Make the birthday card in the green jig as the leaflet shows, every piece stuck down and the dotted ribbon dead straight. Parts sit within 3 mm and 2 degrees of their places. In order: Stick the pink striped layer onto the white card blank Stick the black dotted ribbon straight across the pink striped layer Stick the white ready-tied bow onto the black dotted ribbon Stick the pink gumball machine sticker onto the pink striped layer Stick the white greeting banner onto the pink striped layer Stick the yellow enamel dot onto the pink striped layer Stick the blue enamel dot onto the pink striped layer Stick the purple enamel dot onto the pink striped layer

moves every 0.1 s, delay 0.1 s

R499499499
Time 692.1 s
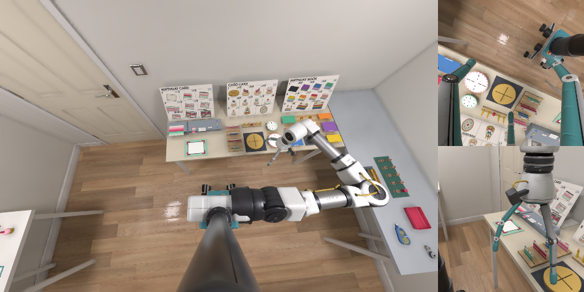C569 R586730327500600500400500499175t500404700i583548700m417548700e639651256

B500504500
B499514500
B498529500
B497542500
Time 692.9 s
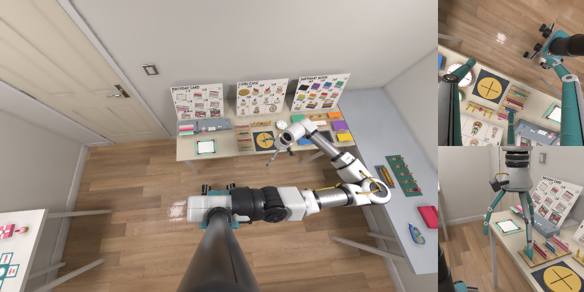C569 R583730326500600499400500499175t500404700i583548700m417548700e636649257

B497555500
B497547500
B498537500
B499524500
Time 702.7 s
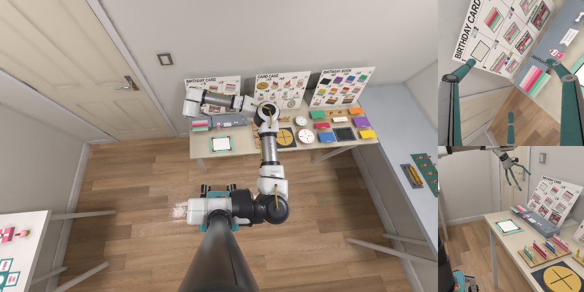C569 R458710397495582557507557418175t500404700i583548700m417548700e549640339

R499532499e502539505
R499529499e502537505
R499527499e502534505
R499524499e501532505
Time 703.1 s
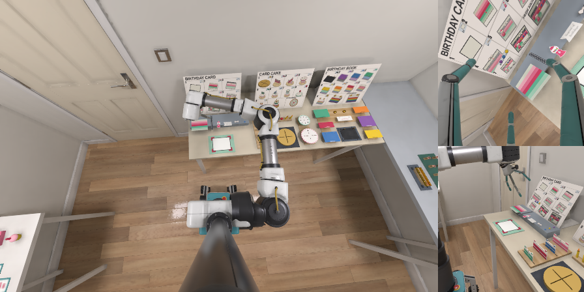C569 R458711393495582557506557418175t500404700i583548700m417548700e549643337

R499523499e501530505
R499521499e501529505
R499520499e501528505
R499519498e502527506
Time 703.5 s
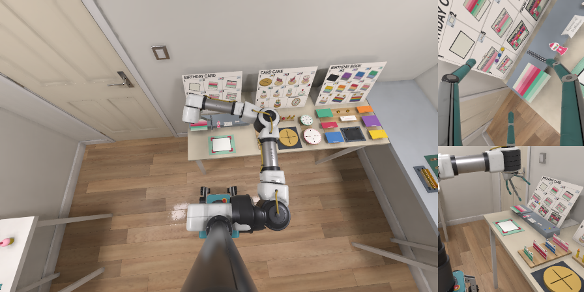C569 R458711389495582557507557418175t500404700i583548700m417548700e549645334

R499519499e502529507
R499516499e502529507
R499510499e500525506
hold
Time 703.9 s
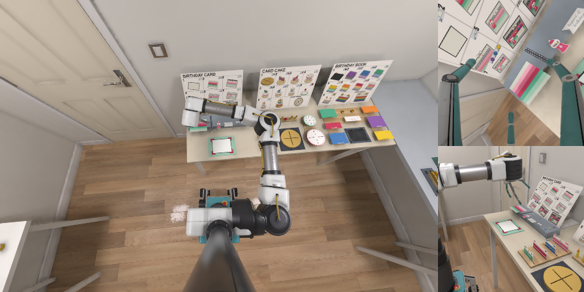C569 R458708382495582557507557418175t500404700i583548700m417548700e550645330

hold
R499499498
hold
hold
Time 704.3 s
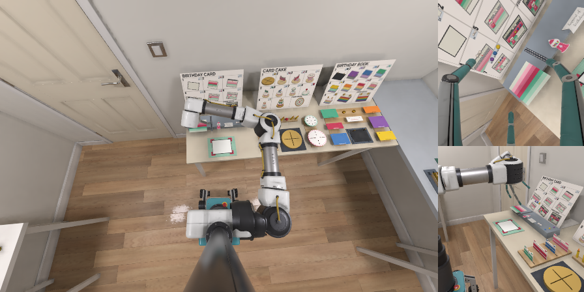C569 R458707381495582557507557418175t500404700i583548700m417548700e550646329

hold
R499502500t500505500i496498500m504498500
R499505501t500510500i491495500m509495500
R498509503t500512500i490494500m510494500
R498513504t500511500i491495500m509495500
R497517505t500504501i496497501m505497501
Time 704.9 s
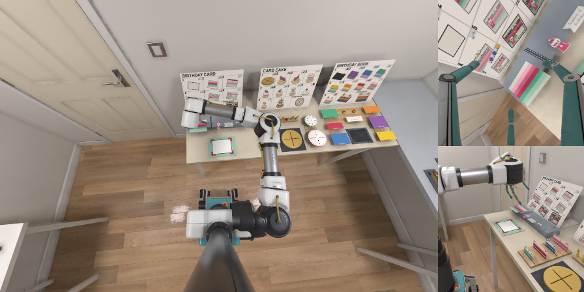C569 R458709382495582557507557418155t500416700i573542700m427542700e550647329

R497519506t500501500i500500499m500500499
R498519506t500501500i499499500m501499500
R498519506t500506500i493496501m507496501
R498519506t500501500i498499500m501499500
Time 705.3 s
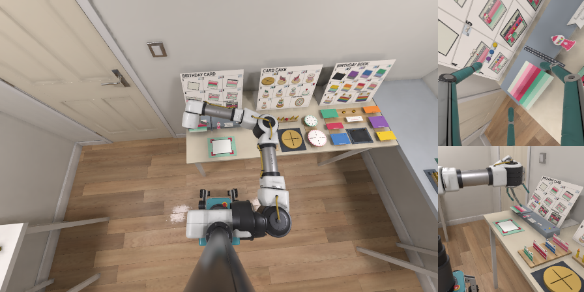C569 R458715384496582557507557418148t500420700i570540700m430540700e549650329

R497518505t500503500i495497500m505497500
R498517504t500498499i503502499m497502499
R498516502
R499515500
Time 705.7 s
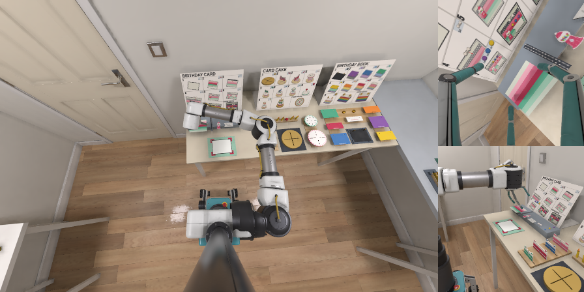C569 R457721386495582557507557418142t500422700i567538700m433538700e548654329

R499513499
R499510499
R499507499
hold
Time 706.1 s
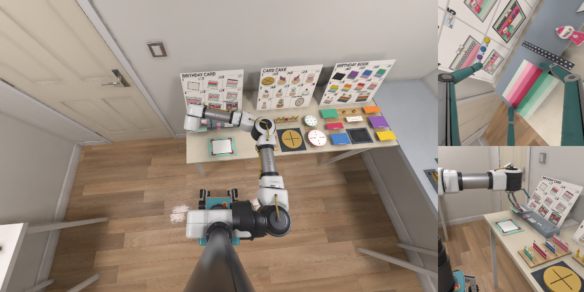C569 R457725386495582557506557418146t500421699i569540700m431539700e548656329

hold
hold
Rt500506500i495498500m505498500
Ri490496500m509496500
Rt500506500i495498500m505499500
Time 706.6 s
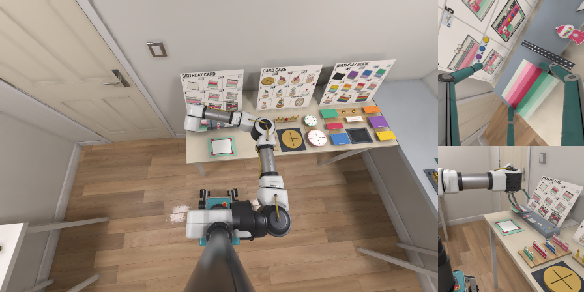C569 R457726386495582557506557418140t500424699i567537699m433537699e548656330

Rt500506500i495498500m506498500
Rt500504501i496498501m506498501
Rt500505501i492497501m509496501
hold
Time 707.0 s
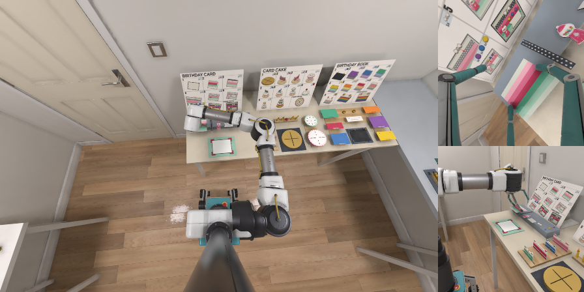C569 R457726386495582557506557418129t500431700i562534699m436535699e548656329

hold
Ri493497501
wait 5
R500499500
R500497500
R499493500
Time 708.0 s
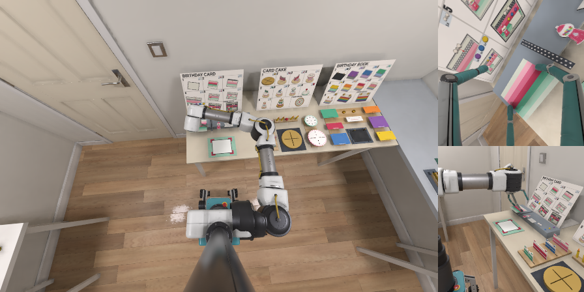C569 R457726386495582557506557418127t500434700i562533700m436534699e548656329

R499489499
R498486498
R499486499
R499488499
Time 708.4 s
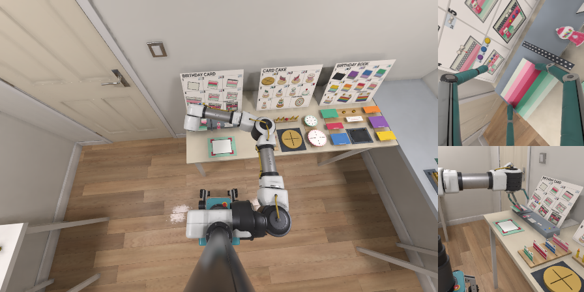C569 R457723386495582557507557418126t500434700i562533700m437534699e548654329

hold
R499495499
hold
hold
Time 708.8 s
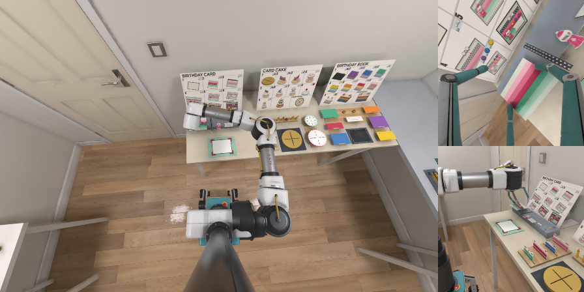C569 R457721386495582557507557418126t500434700i562533700m437534699e548653329

hold
R505499494
R512499487
R525499477
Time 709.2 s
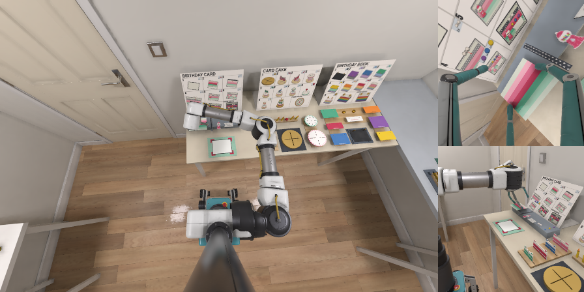C569 R459721385495582557507557418126t500434700i562533700m437534699e550653329

R535499468
R543499461
R547499457
R549500455e549496489
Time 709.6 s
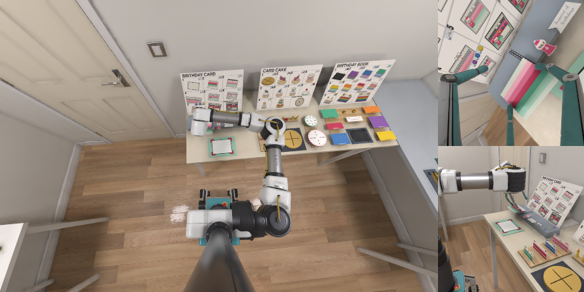C569 R471721374495582558507558419126t500434700i562533700m437534699e563653328

R549500454e549496487
R549504454e548498485
R549509454e547501484
R546517458e544508483
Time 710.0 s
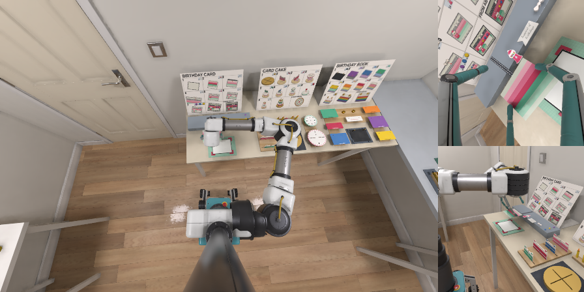C569 R487722360495582558506558419126t500434700i562533700m437534699e578652324

R541523462e539512483
R531525471e530513486
R521524479
R511519488
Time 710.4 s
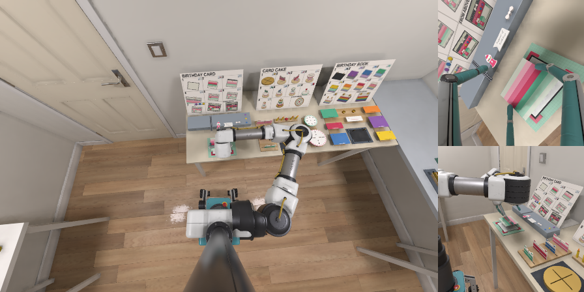C569 R498730350495582557506558419126t500434700i562533700m437534699e588656319

R505513494
R501507497
hold
R499500499
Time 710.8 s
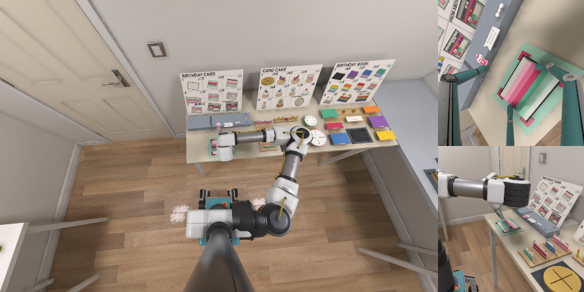C569 R499733348495582557507557418126t500434700i562533700m437534699e589658318

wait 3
R499500500
R500502501
R500503501500501500500
R501503501
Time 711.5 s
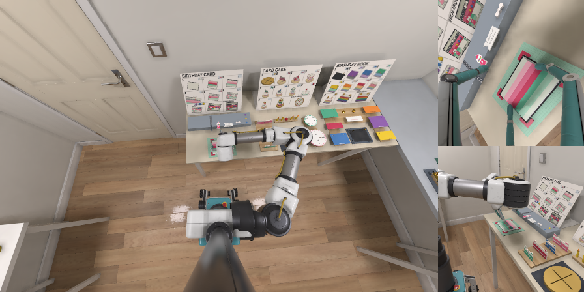C569 R499734349496582557506557418126t500434700i562533700m437534699e589658318

R500502501
hold
hold
hold
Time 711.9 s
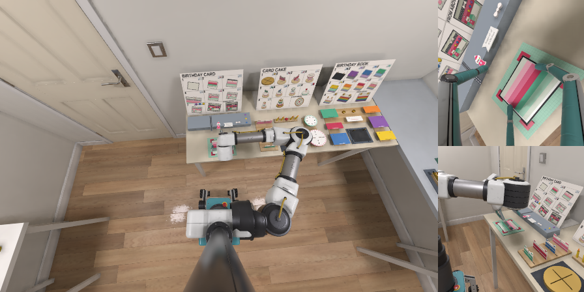C569 R500735349496582557506557418126t500434700i562533700m437534699e589659318

Ri492499501
Rt500497500i495501501m505500501
Rt500492500i501504501m499503501
Rt500489499i505506499m495506500
Rt500491499i506505499
R499500499i507505499m495505499
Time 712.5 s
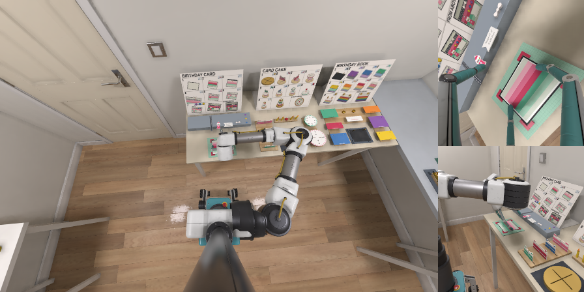C569 R500735349496582557506557418137t500424700i565536700m435536700e589659318

Ri505504499m496505499
Ri504504499m496504499
Ri504504499m496504499
Ri500501500m497505499
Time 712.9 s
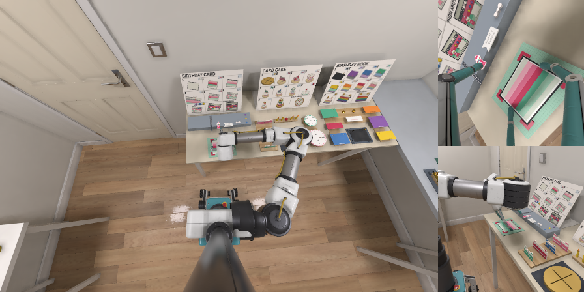C569 R500734349496582557506557418146t500421699i570540699m431539699e589659318

Ri499500500
Ri499500501m498504500
hold
Ri498500501m499504500
hold
R499500499i498500500
R499498499
R499496499m500504500
R499493499m500504500
R499492499t500506500i496497500m505498500
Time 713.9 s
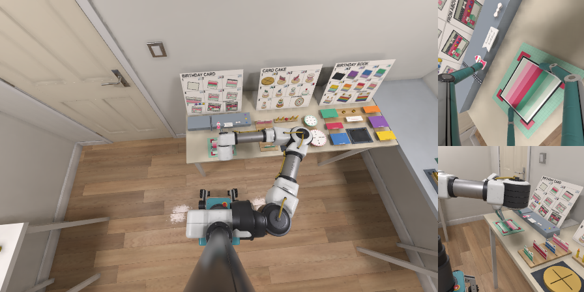C569 R500734349496582557506557418146t500421699i568540700m430542699e589658318

R499494498501499500500t500512500i491494500m509492500
R499498497t500513500i490494500m509492500
R499500497500499500500t500511500i490494500m510493500
R498501497i496497500m504497500
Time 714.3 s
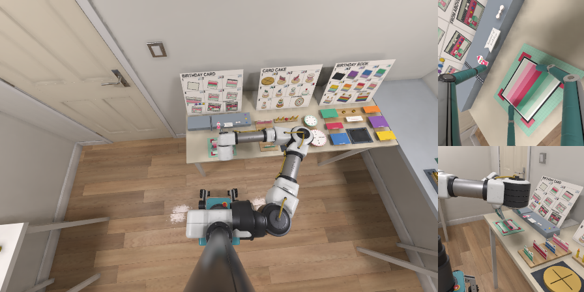C569 R500733349495582557506557418122t500434699i558534700m440535699e590658318

R498501497i496498500m505497500
R498501497t500504500i496498500m504498500
R499501497t500509500i488493500m512493500
R499502498t500499500i500499500m501499500
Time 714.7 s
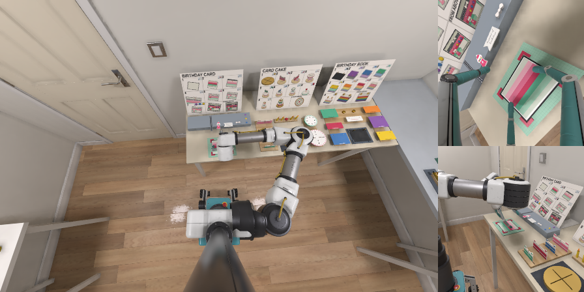C569 R499733348495582557506557418108t500441699i552530699m447531699e590658318

R499503498i503502500m498501500
R499504499
R499505499
R499505500
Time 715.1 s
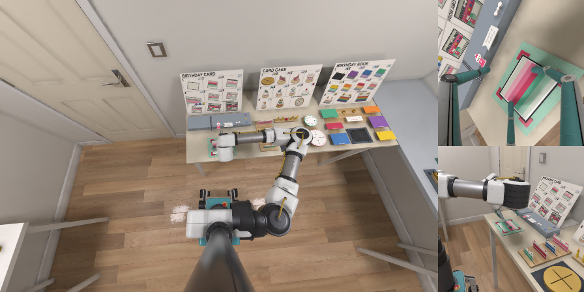C569 R499734348495582557506557418109t500439699i552531700m447530699e589659318

R499505500
hold
R499503500
Rm499502500
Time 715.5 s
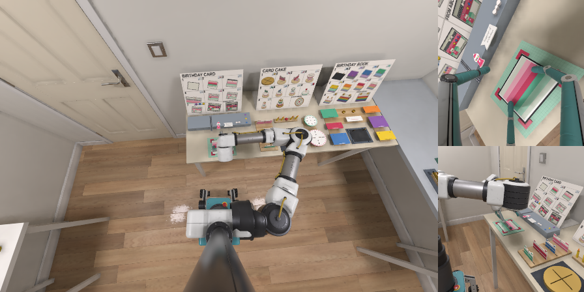C569 R499736349495582557507557418108t500439699i553529699m447529699e589660319

Ri501502500
hold
Ri501503500
R499501500i501504501m499504501
R499499500
R499496500i501505501
R498491501m498504500
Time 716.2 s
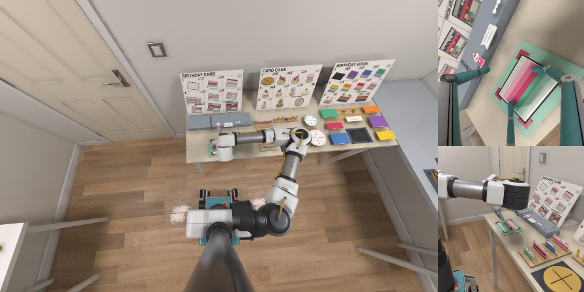C569 R499735349495582557507557418109t500439699i553530700m448530700e589660318

R497486502t500503500i498501500m501500500
R494482505t500509500i492495499m507495499e499488501
R492481508t500512500i491493500m509493500
R491482510t500512500i491493500m510493500
